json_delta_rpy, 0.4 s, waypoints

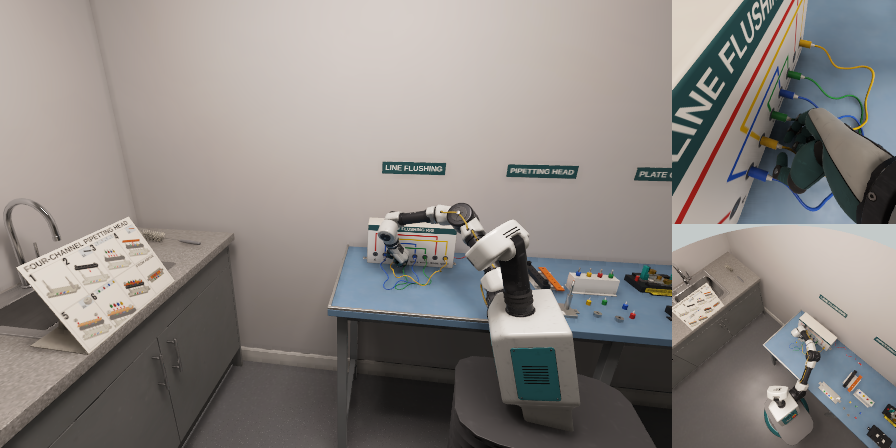R 500 -589 39, 41 -44 -80, -91 -16 -38, 7, tips 17 32 107, 18 64 107, 7 43 74, -10 41 65, -22 39 59. Base. Camera 293 853 746, 30 -89 -34, -95 -32 0

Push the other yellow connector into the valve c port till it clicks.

{"arm": {"position": {"x": -6.1, "y": 10.4, "z": 15.6}, "rotation": {"roll": 0.0, "pitch": -0.1, "yaw": 0.0}, "thumb": {"thumb_x": 0.1, "thumb_y": 0.1, "thumb_z": 0.3}, "index": {"index_x": 0.0, "index_y": 0.1, "index_z": 1.1}, "middle": {"middle_x": 0.0, "middle_y": 0.0, "middle_z": 0.2}, "ring": {"ring_x": 0.0, "ring_y": -1.0, "ring_z": 0.6}, "little": {"little_x": 0.6, "little_y": 0.4, "little_z": -0.8}}, "base": {"forward": 0.0, "left": -0.2, "turn_left": 0.0}}
